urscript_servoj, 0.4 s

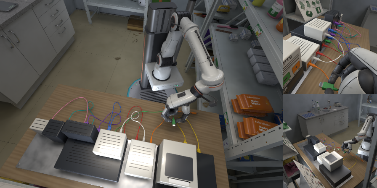R joints 1 5 97 -67 89 103, 612 -160 116, 39 -9 -92, -36 -93 -6, 2, tips 24 50 154, 25 82 157, 9 64 89, -14 61 80, -31 60 72. Torso joints 284. Base. Camera 854 -434 810, -54 18 -82, 24 97 5
servoj([0.0103, 0.0919, 1.6891, -1.1704, 1.5584, 1.7990])
rq_move(251)
set_thumb([0.024, 0.050, 0.154])
set_index([0.025, 0.082, 0.157])
set_middle([0.009, 0.064, 0.089])
set_ring([-0.014, 0.061, 0.080])
set_little([-0.031, 0.060, 0.072])
set_torso([0.284])
set_base([0.000, 0.000, 0.0000])

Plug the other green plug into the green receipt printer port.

servoj([0.0022, 0.2784, 1.4678, -1.1992, 1.6896, 1.8028])
rq_move(255)
set_thumb([0.028, 0.077, 0.139])
set_index([0.032, 0.056, 0.140])
set_middle([0.009, 0.063, 0.089])
set_ring([-0.014, 0.062, 0.079])
set_little([-0.031, 0.060, 0.073])
